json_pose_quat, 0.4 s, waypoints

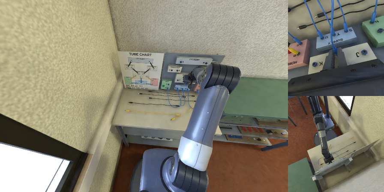R 716 -143 917, 51 1 -86, -2 100 0, 11. Camera 20 162 1486, 66 7 -75, 11 -99 0
{"arm": {"position": [0.716, -0.143, 0.917], "rotation": [0.265, -0.009, 0.964, 0.001], "gripper": 0.011}}

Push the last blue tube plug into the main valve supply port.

{"arm": {"position": [0.714, -0.144, 0.918], "rotation": [0.265, -0.009, 0.964, 0.000], "gripper": 0.024}}
